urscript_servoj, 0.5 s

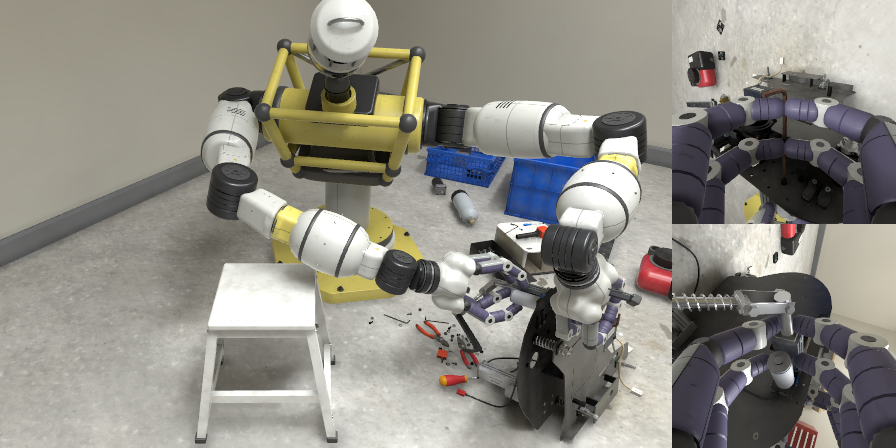R joints 112 -13 -106 69 -7 30 75, 600 532 347, -37 88 -29, -33 17 93, 12, tips 29 -15 234, 29 23 235, -29 28 234, -29 -31 234. L joints 139 53 -119 84 -87 115 -6, 736 706 384, -44 41 -80, 71 -38 -59, 0, tips 29 11 209, 29 -10 210, -29 -10 210, -29 12 209. Torso joints 12. Camera 1892 289 1221, -86 -15 -49, -18 98 2
servoj([1.9626, -0.2197, -1.8423, 1.1974, -0.1195, 0.5152, 1.3036]) # right
rq_move(240) # right
set_thumb([0.029, -0.015, 0.234]) # right
set_index([0.029, 0.023, 0.235]) # right
set_middle([-0.029, 0.028, 0.234]) # right
set_ring([-0.029, -0.031, 0.234]) # right
servoj([2.4263, 0.9224, -2.0839, 1.4618, -1.5120, 2.0113, -0.1065]) # left
rq_move(255) # left
set_thumb([0.029, 0.011, 0.209]) # left
set_index([0.029, -0.010, 0.210]) # left
set_middle([-0.029, -0.010, 0.210]) # left
set_ring([-0.029, 0.012, 0.209]) # left
set_torso([0.012])

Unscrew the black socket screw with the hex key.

servoj([1.9758, -0.2267, -1.8554, 1.1889, -0.1187, 0.5255, 1.3193]) # right
rq_move(255) # right
set_thumb([0.030, 0.006, 0.225]) # right
set_index([0.028, -0.023, 0.208]) # right
set_middle([-0.028, -0.003, 0.223]) # right
set_ring([-0.030, 0.007, 0.218]) # right
servoj([2.4490, 0.8673, -2.1743, 1.4534, -1.4957, 2.0127, -0.0885]) # left
set_thumb([0.029, -0.001, 0.202]) # left
set_index([0.029, 0.009, 0.197]) # left
set_middle([-0.029, 0.009, 0.197]) # left
set_ring([-0.029, -0.008, 0.197]) # left
set_torso([0.013])
